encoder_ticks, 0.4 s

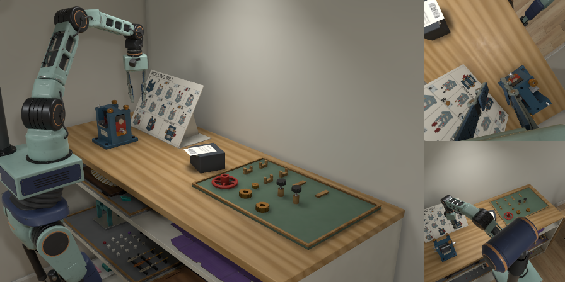R joints -40 38 -19 73 12 71 133, 545 274 236, 0 0 -100, -93 38 -1, 36. Torso joints 420. Base. Camera -519 -1542 830, 59 72 -36, 77 -63 -1
1592,2478,1826,2882,2187,2853,3557,36,420,0,0,2048

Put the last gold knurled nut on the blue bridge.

1719,2422,1841,2984,2167,2804,3285,36,420,0,0,2048
